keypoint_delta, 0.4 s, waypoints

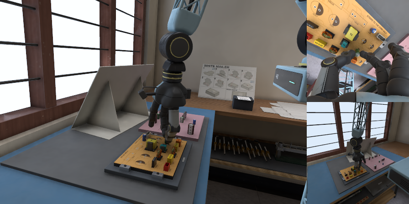R 59 254 632, -1 100 7, -25 -7 97, 10, tips 0 -19 175, 30 94 176, 0 15 177, -30 98 175. Base. Camera 330, 1 23 97, 100 -6 0

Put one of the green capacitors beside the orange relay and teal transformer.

R501505500497500510502502490t500508497i500500500m500487495r500500500 B500500500
